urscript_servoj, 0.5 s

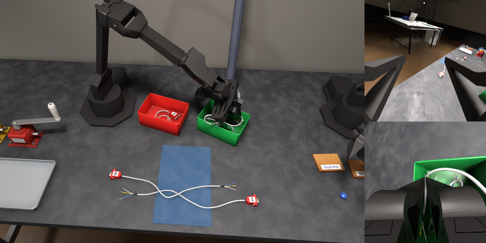R joints 76 15 106 29 30 170, 134 24 878, -11 56 -82, 88 -33 -34, 2. L joints 8 -10 143 121 52 48, 411 284 1003, 63 -77 -13, -75 -64 15, 66. Camera 770 -136 1561, -65 -4 -76, -6 100 1
servoj([1.3226, 0.2675, 1.8504, 0.5113, 0.5238, 2.9618]) # right
rq_move(247) # right
servoj([0.1350, -0.1787, 2.4998, 2.1072, 0.9033, 0.8388]) # left
rq_move(0) # left

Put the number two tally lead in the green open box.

servoj([1.3184, 0.3963, 1.7596, 0.4413, 0.6404, 2.9551]) # right
rq_move(255) # right
